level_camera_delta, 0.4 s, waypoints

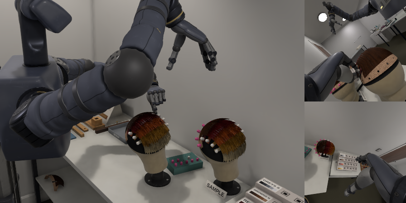R 115 230 897, 0 100 0, 98 0 21, 96, tips 15 -12 123, 21 106 124, 4 106 125, -13 107 122, -28 104 102. L 31 540 1285, 21 79 -58, -7 60 80, 0, tips 15 -37 124, 16 -57 126, 7 -45 63, -11 -43 56, -22 -42 51. Base. Camera 849, 1 36 93, 100 -3 0

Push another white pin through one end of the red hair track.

R500500500 L495511493500500500500t505473488i506528486m500500500r500500500l501500500
